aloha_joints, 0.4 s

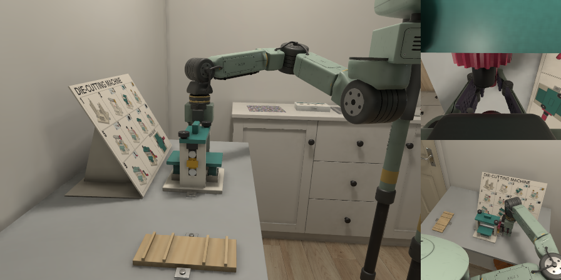R joints 62 106 -91 111 -76 83 130, 683 -47 826, 0 0 -100, 99 14 0, 21. Torso joints 591. Base. Camera 452 811 1118, 21 -94 -28, -97 -23 2
[1.089, 1.847, -1.593, 1.945, -1.321, 1.453, 2.265, 0.18, 0.591, 0.000, 0.000, 0.000]

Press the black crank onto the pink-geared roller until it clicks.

[1.108, 1.848, -1.588, 1.970, -1.320, 1.448, 2.268, 0.16, 0.591, 0.000, 0.000, 0.000]
